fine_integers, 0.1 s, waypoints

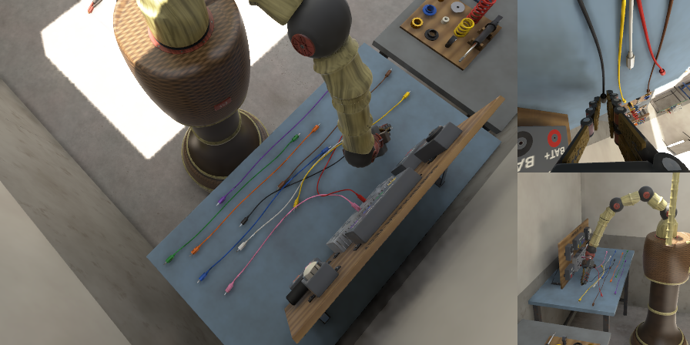R 547 432 50, -13 73 -67, -94 12 31, 12. Base. Camera 679 -134 1046, -25 12 -96, 55 83 -4
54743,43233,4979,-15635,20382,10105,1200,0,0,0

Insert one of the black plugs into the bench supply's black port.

54487,42847,6062,-14497,20843,9557,47,4,-51,0
